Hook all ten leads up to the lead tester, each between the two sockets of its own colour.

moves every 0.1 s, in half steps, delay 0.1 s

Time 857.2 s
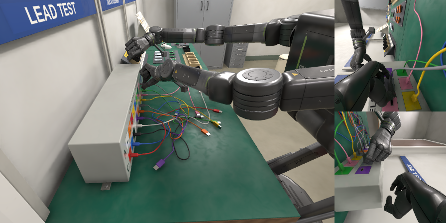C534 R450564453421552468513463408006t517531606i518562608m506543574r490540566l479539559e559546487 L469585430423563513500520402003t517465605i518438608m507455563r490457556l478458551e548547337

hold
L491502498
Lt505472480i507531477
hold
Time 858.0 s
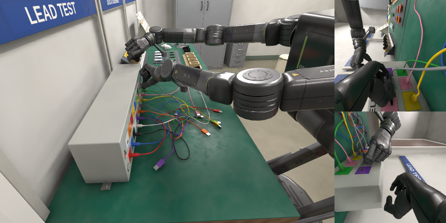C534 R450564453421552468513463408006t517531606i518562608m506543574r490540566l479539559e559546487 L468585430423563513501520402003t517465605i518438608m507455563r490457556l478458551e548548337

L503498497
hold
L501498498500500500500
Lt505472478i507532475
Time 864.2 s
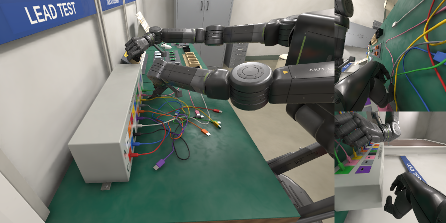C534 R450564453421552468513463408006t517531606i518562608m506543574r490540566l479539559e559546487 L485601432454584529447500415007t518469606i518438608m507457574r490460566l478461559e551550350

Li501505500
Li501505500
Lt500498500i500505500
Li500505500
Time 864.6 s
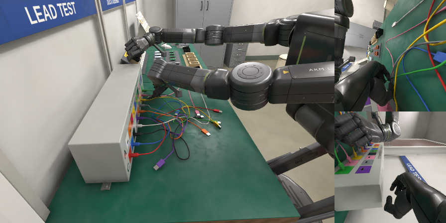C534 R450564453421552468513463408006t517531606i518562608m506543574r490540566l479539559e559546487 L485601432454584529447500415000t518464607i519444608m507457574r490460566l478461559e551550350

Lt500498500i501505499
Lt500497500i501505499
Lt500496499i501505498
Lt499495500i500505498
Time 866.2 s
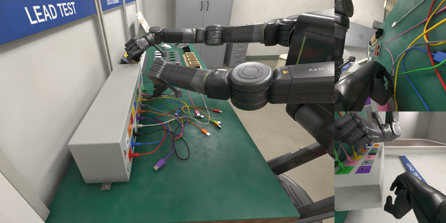C534 R450564453421552468513463408006t517531606i518562608m506543574r490540566l479539559e559546487 L485601432454584529447500415000t518459606i519449608m507456565r490459557l479460552e551550350

L503478497r499499499l500499499
L505468496m500499499
L508462498r500498499
L510454497
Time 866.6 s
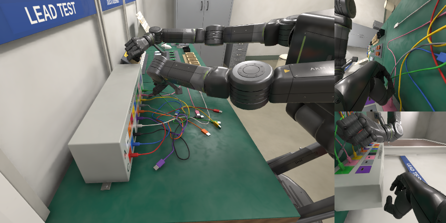C534 R450564453421552468513463408006t517531606i518562608m506543574r490540566l479539559e559546487 L485596432454584529448500415000t518459606i519449608m507455563r490458556l478458551e551548349

L515448495500502500500
L529460498503510503500e491484471
L544482501506520505500e492494467
L551500503506524506500e495508468
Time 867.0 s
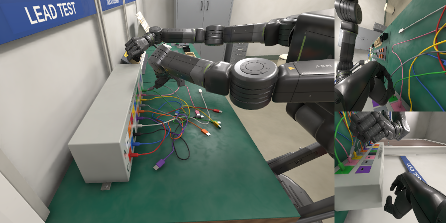C534 R450564454421552468513463408006t517531606i518562608m506543574r490540566l479539559e559546487 L489589432454583532444500417000t518459606i519449608m507455563r490457556l478458551e549545344

L554508505508526506500e498518473
L554510507508526506500
L556510506508526506500t505472474
L556510504506526506500e502518485
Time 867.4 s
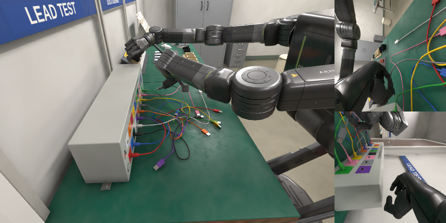C534 R450564453421552468513463408006t517531606i518562608m506543574r490540566l479539559e559546487 L498590433456579542432501427000t518459606i519449608m507455563r490457556l478458551e548547337

L554510505506528506500e500510487
L554510505508528506500e502510491
L554512505508526506500
L549520504506522506500
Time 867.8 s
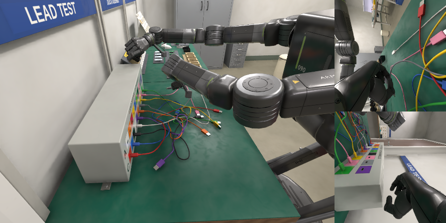C534 R450564453421552468513463408006t517531606i518562608m506543574r490540566l479539559e559546487 L510592436462575555418501443000t518459606i519449608m507455563r490457556l478458551e548550333

L542532502506518505500
L531542499502512501500
L520546496502506501500
L511542495
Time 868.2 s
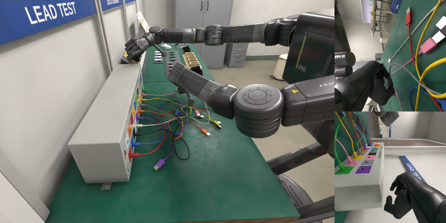C534 R450564453421552468513463408006t517531606i518562608m506543574r490540566l479539559e559546487 L517599436467572561412500452000t518459606i519449608m507455563r490457556l478458551e550556332

L506534494500500500500
L503524497
L504520499e500506508
L504512499
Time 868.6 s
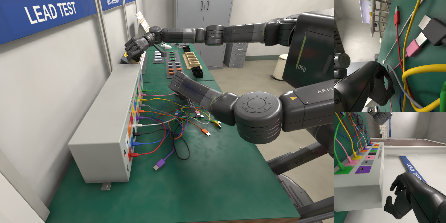C534 R450564453421552468513463408006t517531606i518562608m506543574r490540566l479539559e559546487 L518606436467572561412500452000t518459606i519449608m507455563r490457556l478458551e551561332

hold
hold
hold
hold
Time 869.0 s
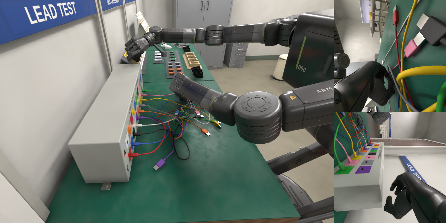C534 R450564453421552468513463408006t517531606i518562608m506543574r490540566l479539559e559546487 L518607436467572561412500452000t518459606i519449608m507455563r490457556l478458551e551561332

L499484498
L496468501
L477462513501494502500t505473476i507527474r499500500
L459476525500488500500t504476480i506524478m500499498r499499499l500499499
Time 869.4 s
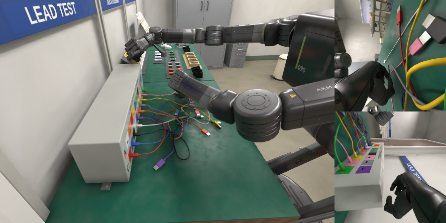C534 R450564453421552468513463408006t517531606i518562608m506543574r490540566l479539559e559546487 L517603436467572561412500452000t518459606i519449608m507455563r490457556l478458551e551559332

L445486533500486500500t503479484i505521482r499499498l500499498
L444490536500486500500t502483488i504518486m500499498r500499498
L450496530501486502500t501485490i503516489
L461504524501488502500t502482488i504518486m500500501r500500501l500500501
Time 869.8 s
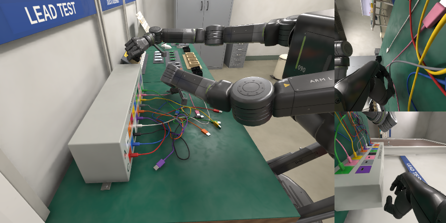C534 R450564454421552468513463408006t517531606i518562608m506543574r490540566l479539559e559546487 L506601443462572557417500444000t519459606i519449608m507454561r490456554l478457549e551556343

L473512514t503479485i505520483
L485518511t502482488i504517486
L490522507t501485490i503515489
L494520506l501501500
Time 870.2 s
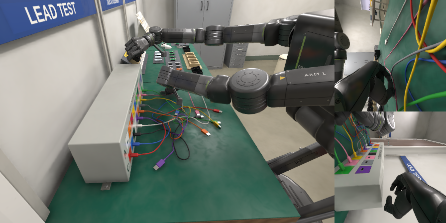C534 R450564453421552468513463408006t517531606i518562608m506543574r490540566l479539559e559546487 L500605446459572556419500441000t518460606i519450608m507454562r490456555l477457550e554555355

L498510501m500501501
L501502498
Lt502482488i504518486
Lt503479485i505520483
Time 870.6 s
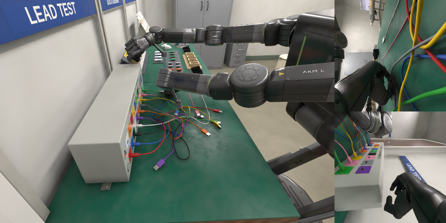C534 R450564453421552468513463408006t517531606i518562608m506543574r490540566l479539559e559546487 L500607447459572556419500441000t519460606i520450608m507455562r490456555l478458550e557555361

Lt503476482i505522480
Lt504474479i506524477
Lt505472476i507526474
Lt505471475i507527473
hold
Lt504474478i506524477m500500501r500501501l500500501
Lt502487490i503511489m500501505r500500503l501501503
Lt499505499i499492498m499501509r500502508l501502507
Lt499513501i498485500m499501506r500502506l501502505
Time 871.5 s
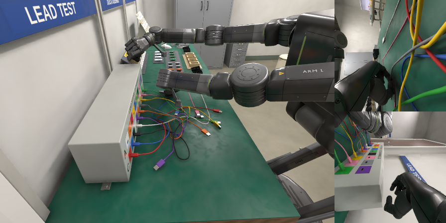C534 R450564453421552468513463408006t517531606i518562608m506543574r490540566l479539559e559546487 L499607447459572556419500441000t519459606i519449607m507456564r490457557l478459551e557555362

Lt499516502i498484501m500500502
Lt499515503i498485503m500500502r500500502l500500502
Lt499510501i498489502r500500502
Lm500500504r500500502
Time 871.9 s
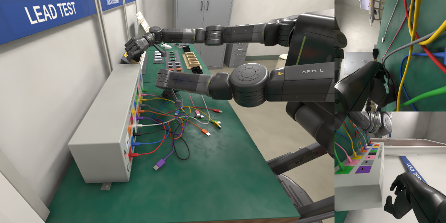C534 R450564453421552468513463408006t517531606i518562608m506543574r490540566l479539559e559546487 L499607447459572556419500441012t517473606i518435606m506456570r490459563l478461557e557555362

Lt500497498i500501500m500500502r500501502l501500501
Lt502486495i502511496m500500499r500501499l501500499
L506488500t503476491i504520491m500500497r500500497l501500498
L505472496500498500500t503476489i505522488m500500497
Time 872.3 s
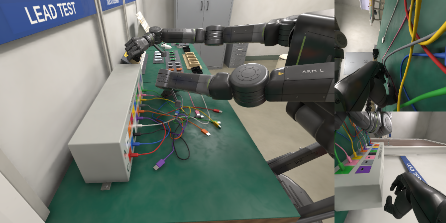C534 R450564453421552468513463408006t517531606i518562608m506543574r490540566l479539559e559546487 L499607447459572556419500441011t517472605i518435606m506457573r490460565l479460558e557555362

L501456489499494498500t499509504i497491505m500500503r500500502l500500502e480482460
L498452480494488495500t499514506i496486507r500500502l500500502e477476451
L494450473492480494500t499516506i496484507m500500502r500500502e476470447
L494450466491476492500t500506502i499495502m500500501r500500502l500500501e476470442
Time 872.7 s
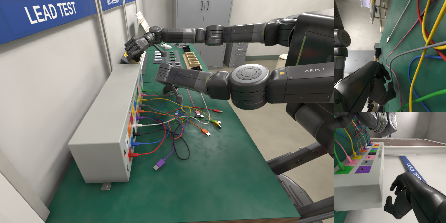C534 R450564453421552468513463408006t517531606i518562608m506543574r490540566l479539559e559546487 L499601446458573553422500438006t518468605i518438606m506457574r490459565l479461558e553552354

L490452455491474490500t500500499i500501500
L493464442493472490500t500498499
L492474431493472490500
L493482427493472490500t500499500i500501499
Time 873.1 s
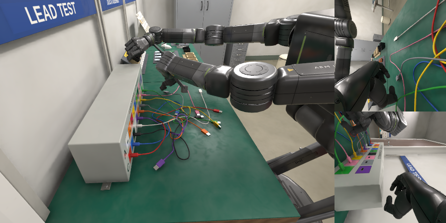C534 R450564453421552468513463408006t517531606i518562608m506543574r490540566l479539559e559546487 L496592437454579540434500425013t517473606i517433608m506457575r490460566l478461559e549546341

L492486433493476492500e493470442
L494490447496482493500
L498492467499490496500
L502496485499496498500
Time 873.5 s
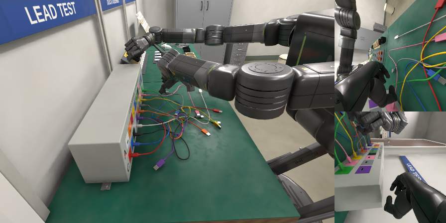C534 R450564453421552468513463408006t517531606i518562608m506543574r490540566l479539559e559546487 L495590424453583529447500415012t517472606i517434608m506457575r490460566l478461559e547540328

hold
hold
L502496499
hold
R503496495 B500499500
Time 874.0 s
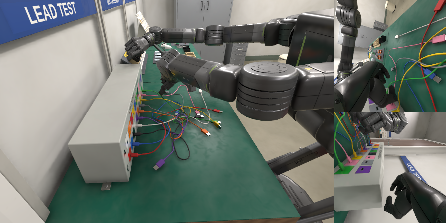C534 R450564453421552468513463408006t517531606i518562608m506543574r490540566l479539559e559546487 L494590422453584528449500414012t517472606i517434608m506457575r490460566l478461559e547540326

R504496493 B500497500
R505496488 B500495500
R504498486 B500493500
R502498480 B500491500
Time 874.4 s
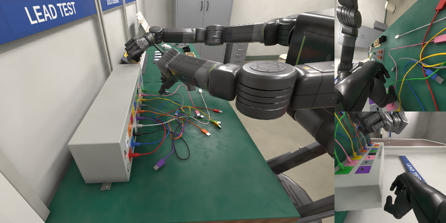C534 R450564453421552468513463408006t517531606i518562608m506543574r490540566l479539559e559546488 L494590424453584528449500414012t517472606i517434608m506457575r490460566l478461559e547540328

R503498476 B500490500
R504496472 B500489501
R505496469 B500487501
R505496467 B500485500
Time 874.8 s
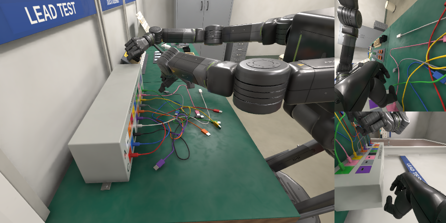C534 R450564453421552468513463408006t517531606i518562608m506543574r490540566l479539559e559547493 L494590428453584528449500414012t517472606i517434608m506457575r490460566l478461559e547540332

R505498469 B500485500
R505496467 B500485500
R505496463 B500484501
R505496461 B500483501
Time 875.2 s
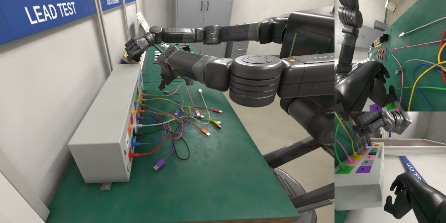C534 R450564454421552468513463408006t517531606i518562608m506543574r490540566l479539559e559548499 L494590435453584528449500414012t517472606i517434608m506457575r490460566l478461559e546540338

R505498463 B500484501
R505498467 B500484500
R506498465e494496495 B500485500
R505496467 B500486500
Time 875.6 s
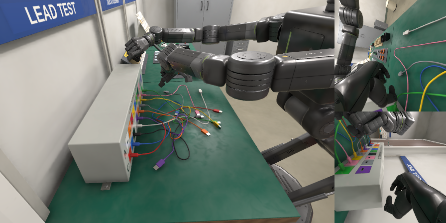C534 R450564453421552468513463408006t517531606i518562608m506543574r490540566l479539559e558548505 L493590441453584528449500414012t517472606i517434608m506457575r490460566l478461559e546540345

R503496470 B500487500
R504494472 B500488500
R505496475 B500489500
R504496480500502500500 B501491500
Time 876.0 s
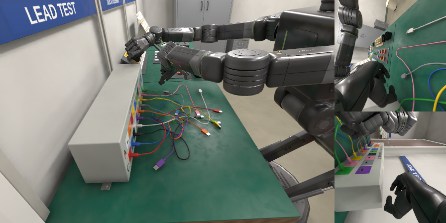C534 R450564453421552467513463408006t517531606i518562608m506543574r490540566l479539559e557548510 L493590447453584528449500414012t517472606i517434608m506457575r490460566l478461559e546540351

R503498482 B501493501
R502498487 B500495501
R503498489 B499496500
hold
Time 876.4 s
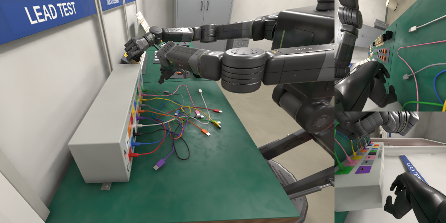C534 R450564453421552468513462408006t517531606i518562608m506543574r490540566l479539559e556548513 L493590449453584528449500414012t517472606i517434608m506457575r490460566l478461559e546540354

R504496499
hold
hold
hold
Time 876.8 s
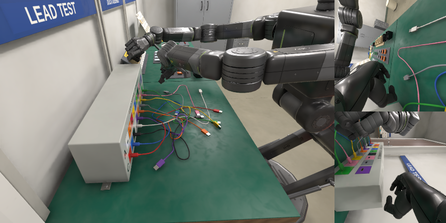C534 R450564453421552468513463408006t517531606i518562608m506543574r490540566l479539559e557548514 L493590450453584528449500414012t517472606i517434608m506457575r490460566l478461559e546540354

hold
L504508499499508498500
L506518498497518497500
L506530498494528495500
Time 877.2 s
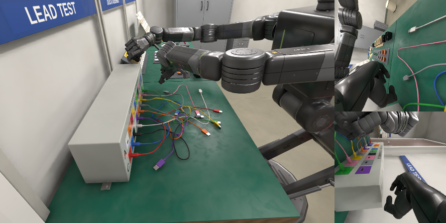C534 R450564453421552468513462408006t517531606i518562608m506543574r490540566l479539559e557548514 L493591450455584529446501416012t517472606i517434608m506457575r490460566l478461559e546540355

L508536498494534495500
L508540500494536495500
L508536500496534495500
L508528500496528495500
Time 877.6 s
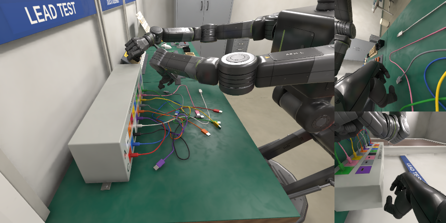C534 R450564453421552468513462408006t517531606i518562608m506543574r490540566l479539559e557548514 L495599450465587535429500430012t517472606i517434608m506457575r490460566l478461559e547546364

L508524498497520497500
L506520498498510499500
L505520496498504499500
L503518497
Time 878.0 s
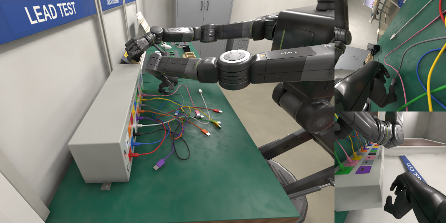C534 R450564453421552468512462408006t517531606i518562608m506543574r490540566l479539559e557548514 L496604450472588538421501439012t517472606i517434608m506457575r490460566l478461559e550548376

L503518497
L504510499501500502500
hold
hold
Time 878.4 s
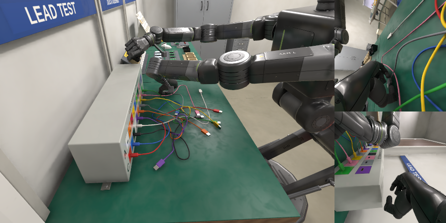C534 R450564453421552468513462408006t517531606i518562608m506543574r490540566l479539559e557548514 L496607451472588538420500440012t517472606i517434608m506457575r490460566l478461559e551550379

hold
L505498496t500496500i500505500
hold
Li501505500
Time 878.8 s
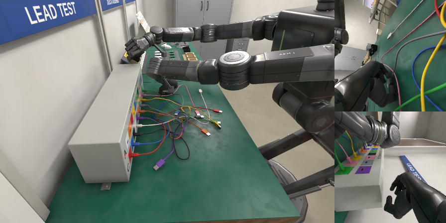C534 R450564453421552468513462408006t517531606i518562608m506543574r490540566l479539559e557548514 L496608450472588538420500440009t517470606i518436608m506457575r490460566l478461559e551550379

Lt500498500i501505500
L503498497t500498500i501505500
Lt500501499i500501499
Lt501496497i501504497m500500497r500500498l501500499
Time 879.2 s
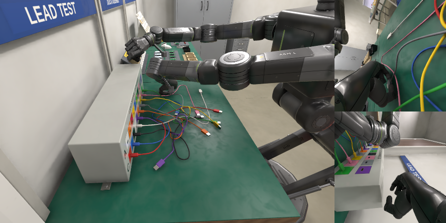C534 R450564453421552468513462408006t517531606i518562608m506543574r490540566l479539559e557548514 L496608450472588538420500439005t517468607i518440608m506457575r490460566l478461559e551550379

Lt501494496i501506496r500500497l501500497
Lm500500497r500500497
L505494496t500493498i501508497m500500497r500500497l501500497
L505488496m500500497r500500497
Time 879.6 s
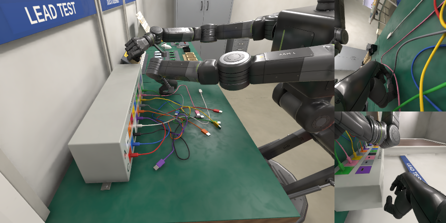C534 R450564453421552468513462408006t517531606i518562608m506543574r490540566l479539559e557548514 L496608450472588537420500439004t518467605i518440607m506457571r490460563l479460557e551550379

L503480497t500493497i501509496m500500497r500500497l500500498
L504470499t501492496i502510495m500500497r500500497l500500498
L504462499t501491496m500500497l500500498
L503456497m500500497r500499497l500499498
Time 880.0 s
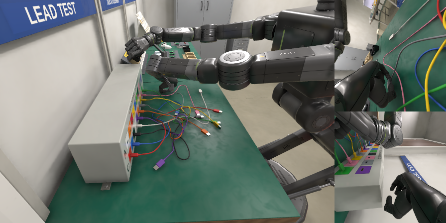C534 R450564453421552468513462408006t517531606i518562608m506543574r490540566l479539559e557548514 L496604450472588537420500439004t518467606i518440608m506457567r490460560l479460554e550549377

L505460496m500500497l500499498
L505472496i501511494
Lm500499498r500499498l500499499
hold
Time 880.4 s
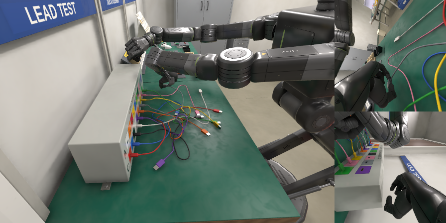C534 R450564453421552468513462408006t517531606i518562608m506543574r490540566l479539559e557548514 L496598450472588537420500439004t518467606i518441608m506457564r490459557l479459552e549546374

Lt500490495m500499499r499499499
Lr499498499
Li502512493
Lt501489495
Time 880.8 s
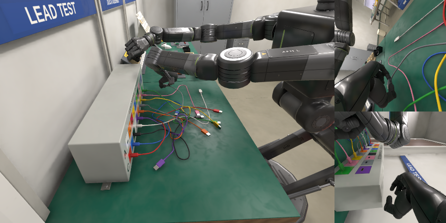C534 R450564453421552468513462408006t517531606i518562608m506543574r490540566l479539559e557548514 L496598450472588537420500439004t518467606i518441608m506455563r490457556l478459551e549546374

L501492496500496500500t502482490i504519488m500500501r500500501e498492494
L498484492502488501500t504472481i507526479l500500501e493490469
L495474489504478505500t504470478i507528475
L493468485504470507500t504469477i508529475l501500500
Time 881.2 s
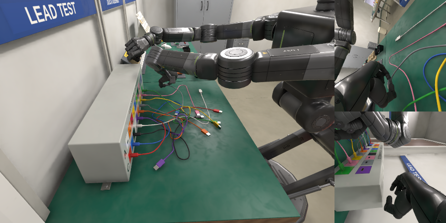C534 R450564453421552468513462408006t517531606i518562608m506543574r490540566l479539559e557548514 L495596450469588537424500435004t519467607i518441609m506455564r490457557l478458552e548545371

L493462483506466506500m500500499r500500499l500500499
L492460481506464506500i508530474
L491462484506464506500
L488468483506466506500
